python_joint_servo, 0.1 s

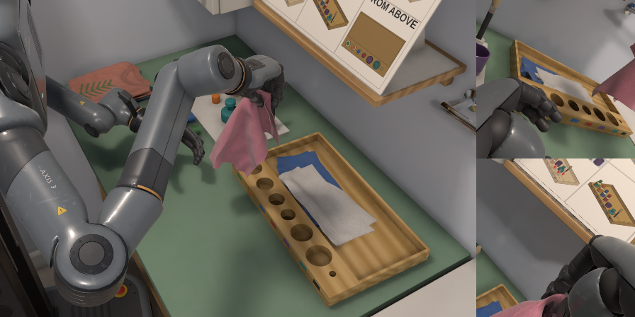R joints 23 64 -28 137 42 -56 36, 532 -118 342, 26 17 -95, 81 50 31, 0, tips 15 38 124, 24 51 125, 6 50 125, -13 48 121. L joints -23 32 -44 115 0 -5 92, 382 6 105, 13 -94 -31, -98 -17 13, 60, tips 17 -8 123, 27 -85 125, 6 -85 125, -16 -85 121. Torso joints 743. Camera 261 -930 991, 19 70 -69, 96 -27 -1
right.servo_j([0.403, 1.125, -0.491, 2.390, 0.736, -0.977, 0.632])
right.gripper.move(0.000)
right.move_thumb(0.015, 0.038, 0.124)
right.move_index(0.024, 0.051, 0.125)
right.move_middle(0.006, 0.050, 0.125)
right.move_ring(-0.013, 0.048, 0.121)
left.servo_j([-0.394, 0.562, -0.763, 2.006, -0.002, -0.093, 1.609])
left.gripper.move(0.060)
left.move_thumb(0.017, -0.008, 0.123)
left.move_index(0.027, -0.085, 0.125)
left.move_middle(0.006, -0.085, 0.125)
left.move_ring(-0.016, -0.085, 0.121)
torso.move(0.743)

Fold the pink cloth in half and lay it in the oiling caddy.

right.servo_j([0.404, 1.126, -0.491, 2.390, 0.737, -0.978, 0.632])
right.move_thumb(0.022, 0.076, 0.103)
right.move_index(0.022, 0.028, 0.113)
right.move_middle(0.006, 0.038, 0.118)
left.servo_j([-0.374, 0.562, -0.767, 1.997, 0.176, 0.015, 1.455])
left.move_index(0.027, -0.086, 0.125)
